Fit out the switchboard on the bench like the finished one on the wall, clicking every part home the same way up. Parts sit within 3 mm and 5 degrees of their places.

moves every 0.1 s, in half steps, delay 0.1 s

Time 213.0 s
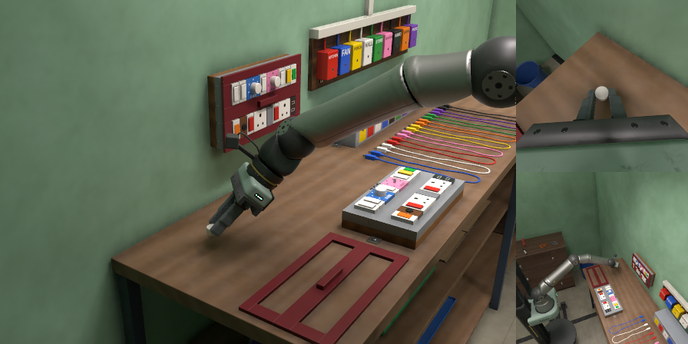C523 R481625480433574490484500599023e588541443

R581524542e535474535
R557530530e523490529
R528534515500500500500e507506520
R508528506
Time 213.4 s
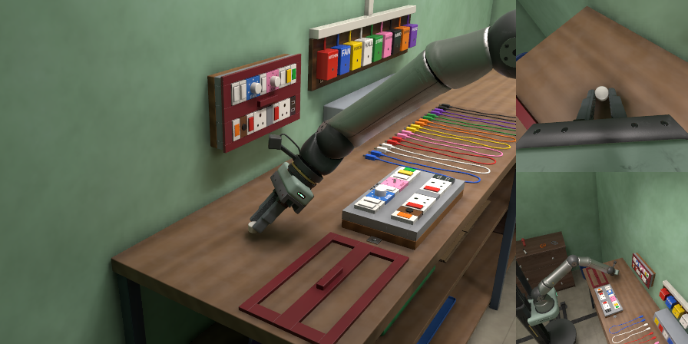C523 R498630489434574489484500599023e596534450

hold
hold
R500500500500500500511
R500502500
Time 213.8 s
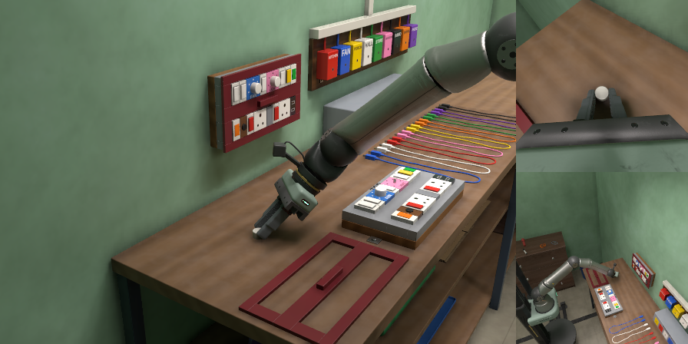C523 R499634490433574489484500599023e596536452

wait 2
R500500500
hold
R500496500
R506482500500502496500
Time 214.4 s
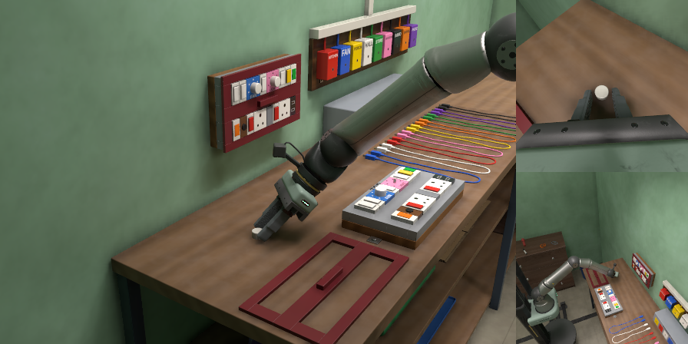C523 R500634490433574489484500599034e596536452

R512468500498504488500
R508468500499510472500
R502474500499518458500
R498480496499524450500
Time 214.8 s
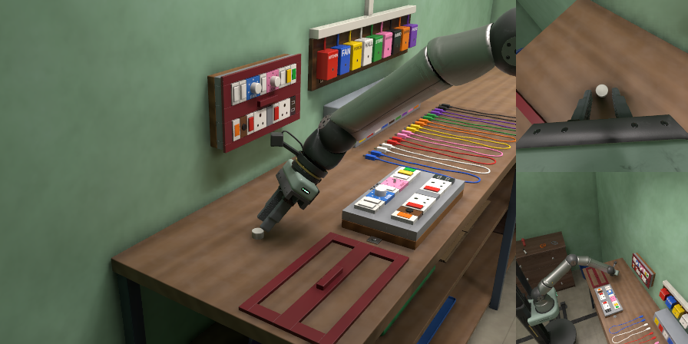C523 R501628490441581491488502599034e594533445

R498480500503524450500
R496480498505520458500
R496482498503516470500
R498490500502510484500
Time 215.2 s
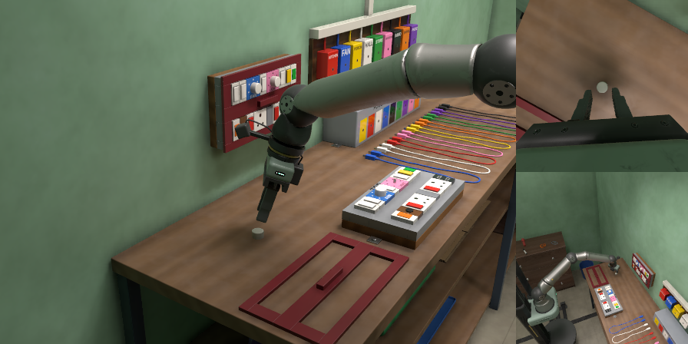C523 R501624489472596500506501600034e584542434

R500498500500504494500
hold
hold
R498518500
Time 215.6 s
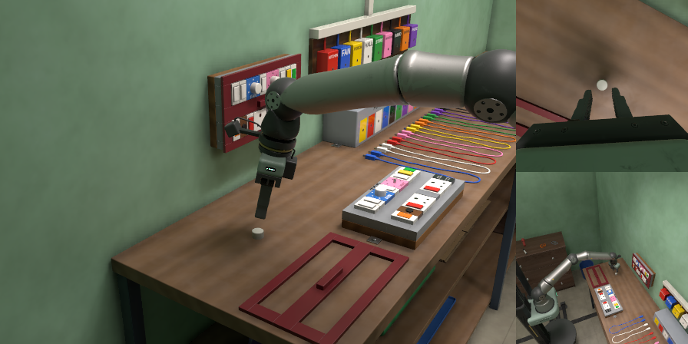C523 R501622489480598502511500599034e582546434

R494536500
R494544502
R496538500502500502500
R496530500
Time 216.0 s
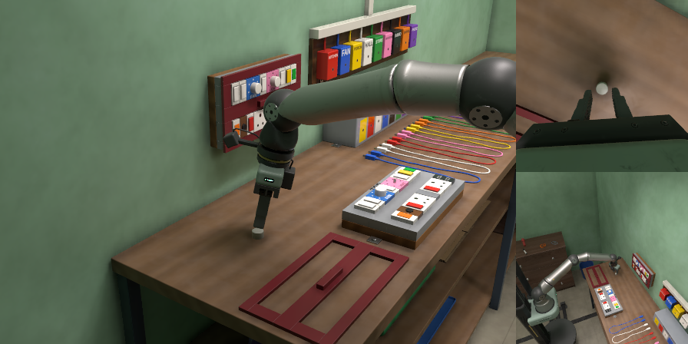C523 R500629490480598502510500599034e581549435

R496524498
R498518502
R498510500e494512498
hold
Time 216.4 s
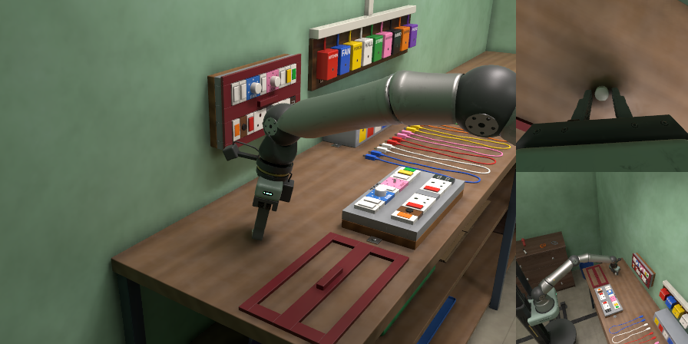C523 R499634490479598503511500599034e580552435

R500502498
hold
hold
R500500500500500500467
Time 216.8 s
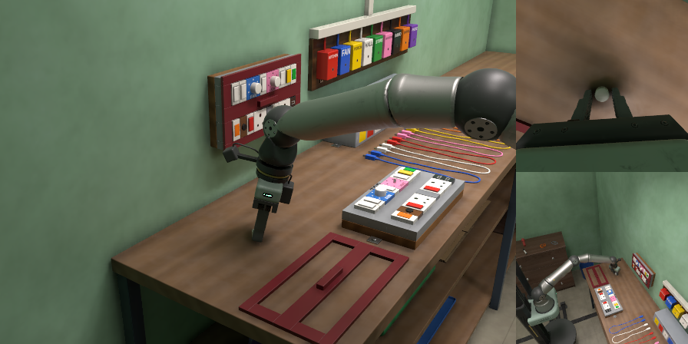C523 R499635489479598503511500599034e580552434

hold
hold
hold
R500496502
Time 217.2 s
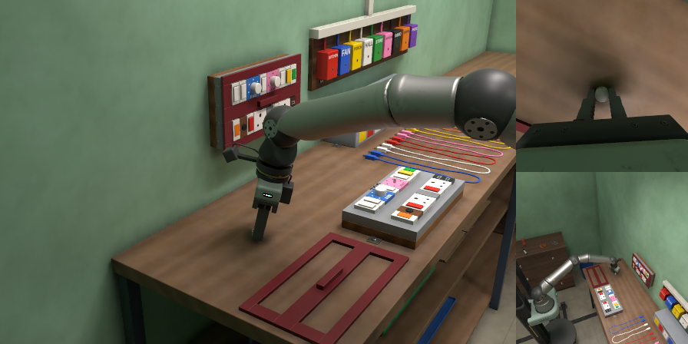C523 R499635489479598503510500599022e580552434

R506480502
R516462506
R540454517500502500500
R565456532500504500500
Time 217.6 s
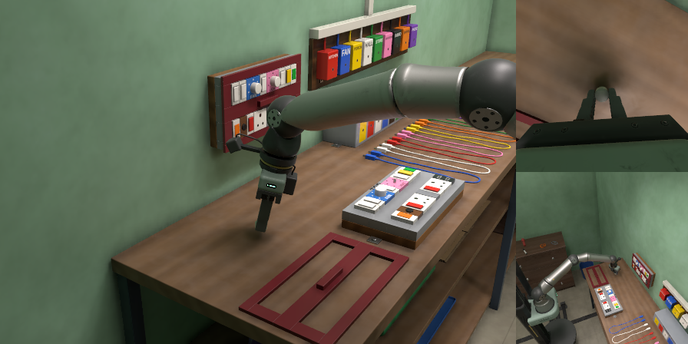C523 R502629491479598503511500599022e581549434

R585462540500506500500
R593468545500506498500e534440501
R595474547500506498500e534448505
R595478547500506500500e538452511
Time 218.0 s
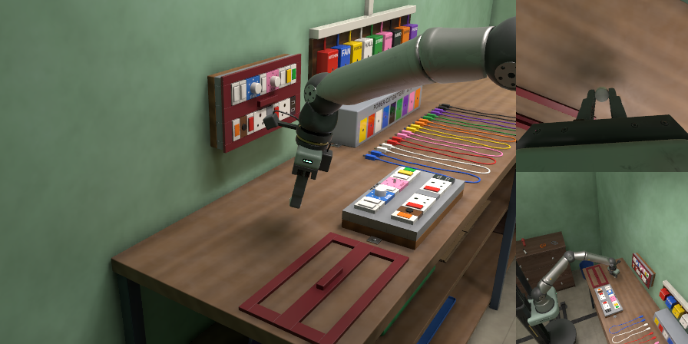C523 R521621500479598504515500599022e589535434

R597480549500506500500e540456515
R597482549500508500500e538460517
R597486549500508498500
R597488547500506498500
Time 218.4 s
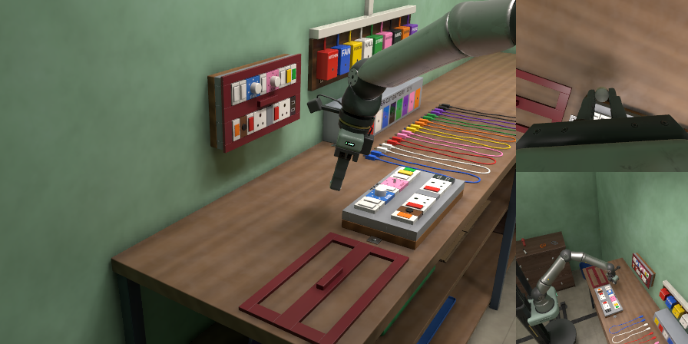C523 R542617511479598505520500598022e597524437

R597490549500506500500
R595494549500506500500
R589500545500506500500e527488523
R577504538500506500500
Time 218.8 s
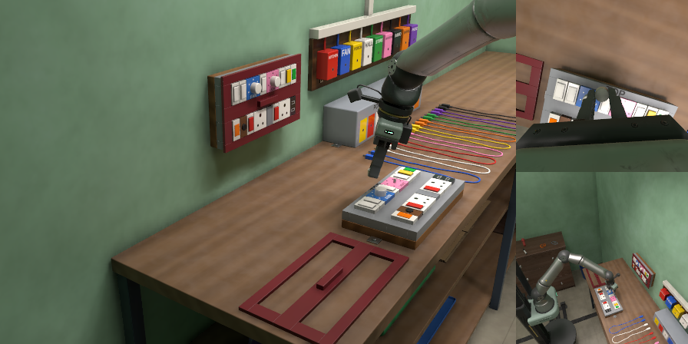C523 R564615522479598506525500597022e606518443

R555514528
R535522519500502498500
R516516508
R504506502500502500500
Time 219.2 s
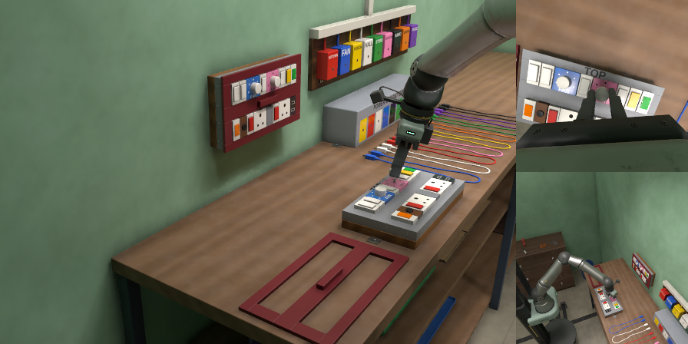C523 R575619527480598506527499596022e609518447

hold
hold
R500504498
R502510498500500502500
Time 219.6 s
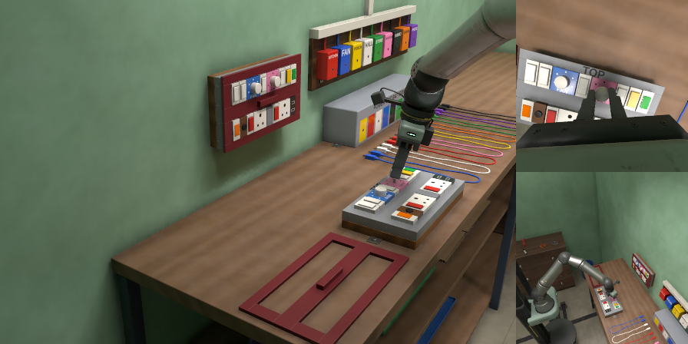C523 R575619527480598506528499596022e609518447

R502512500
R500510502
R498508500
hold
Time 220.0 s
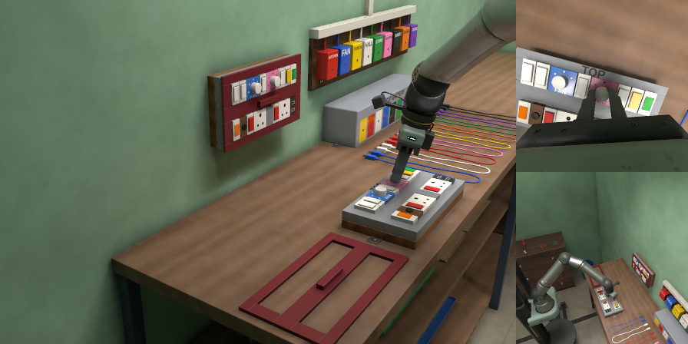C523 R575621527479597506528500596022e609518448

hold
hold
R500508500
R500518500
R500522500
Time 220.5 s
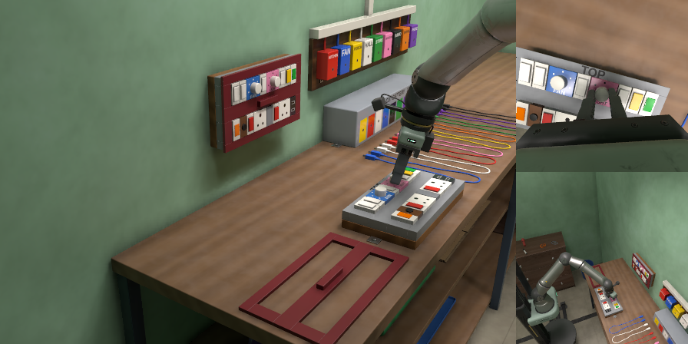C523 R575622527479597507528500596022e609519449

R500530500
R500532500
hold
R500514500
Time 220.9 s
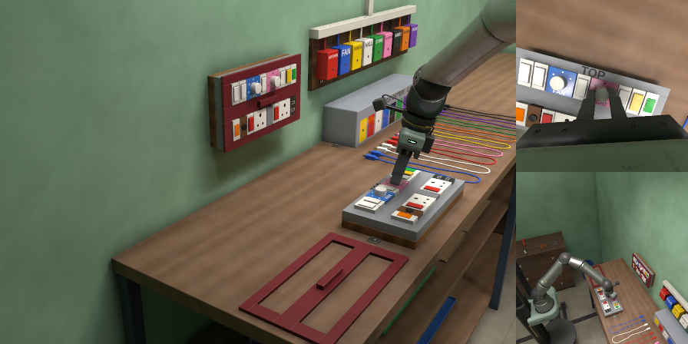C523 R575623527477597507528500596022e609519449

R500498500
R502494500
R502492500
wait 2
R500494500500500500510
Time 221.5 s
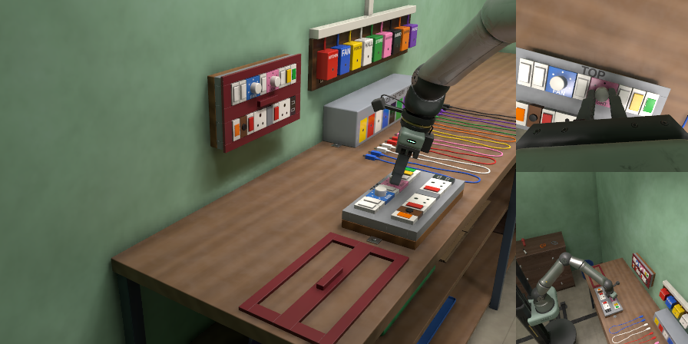C523 R575623527479597506528500596022e610519449

R500496500
hold
R500496498500498498500
R500478494500496498500
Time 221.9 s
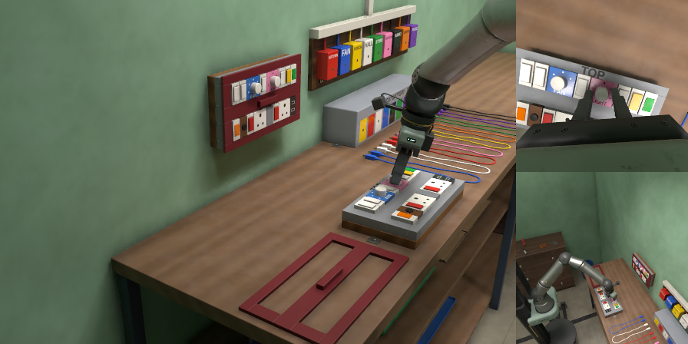C523 R575622527479597507528500596032e610518449

R496462484500492498500e505482476
R481466457504474494500e501478462
R462480429506456490500e499478452
R450492413506448488500
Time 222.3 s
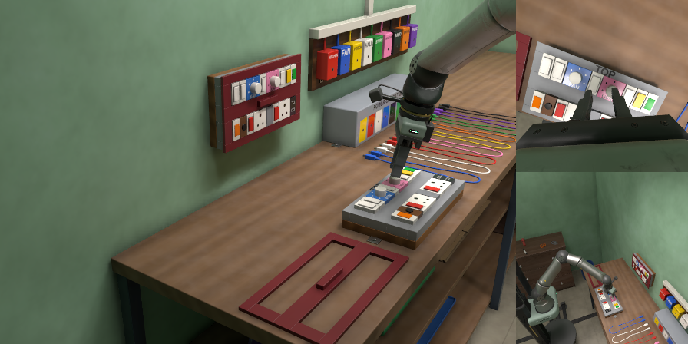C523 R572615520481598506513497599032e610515444

R447502406506446486500
R447508404504446488500
R445510404502448488500
R445512406502450490500e481502457
